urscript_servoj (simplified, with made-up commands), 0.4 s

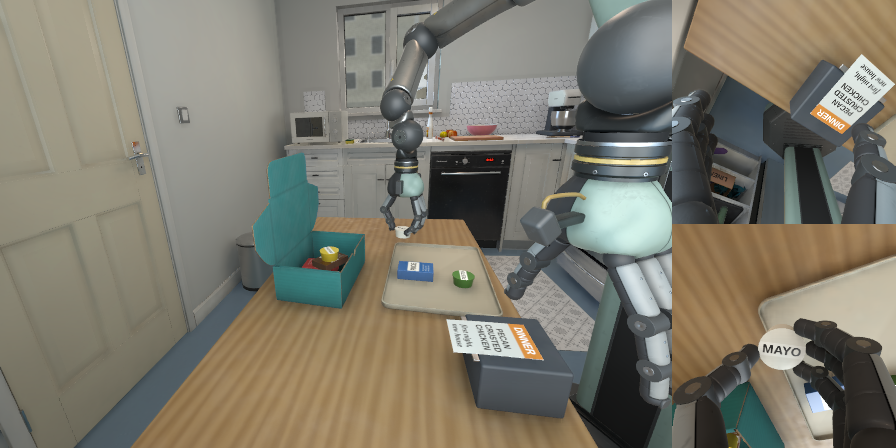R joints 50 69 -96 108 -51 -26 -11, 338 -368 75, 0 -1 -100, -67 75 -1, 42, tips 0 -32 145, 23 18 147, 0 28 147, -23 15 147. L joints 3 5 -18 107 17 -109 92, 456 163 158, 0 0 -100, 0 -100 0, 126, tips 0 76 145, 23 -74 147, 0 -74 147, -23 -74 147. Torso joints 829. Base. Camera 762 340 359, -30 -90 -32, -94 33 -4
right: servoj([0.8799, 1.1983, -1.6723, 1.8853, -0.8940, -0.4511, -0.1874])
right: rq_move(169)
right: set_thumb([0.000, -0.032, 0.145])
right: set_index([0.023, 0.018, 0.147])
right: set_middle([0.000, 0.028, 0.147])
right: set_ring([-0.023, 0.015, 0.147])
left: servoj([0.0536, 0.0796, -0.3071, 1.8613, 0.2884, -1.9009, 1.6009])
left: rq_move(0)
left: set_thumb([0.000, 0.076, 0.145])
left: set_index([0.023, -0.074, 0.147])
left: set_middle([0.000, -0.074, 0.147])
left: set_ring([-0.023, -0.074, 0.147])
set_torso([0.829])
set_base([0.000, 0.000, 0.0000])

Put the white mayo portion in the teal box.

right: servoj([0.8793, 1.1938, -1.6625, 1.8870, -0.9005, -0.4514, -0.1390])
right: rq_move(201)
right: set_thumb([0.000, -0.026, 0.144])
right: set_index([0.023, 0.015, 0.146])
right: set_middle([0.000, 0.025, 0.146])
right: set_ring([-0.023, 0.012, 0.146])
left: rq_move(9)
left: set_thumb([0.000, 0.069, 0.145])
left: set_index([0.023, -0.067, 0.147])
left: set_middle([0.000, -0.067, 0.147])
left: set_ring([-0.023, -0.067, 0.147])
set_base([0.000, 0.000, 0.0004])
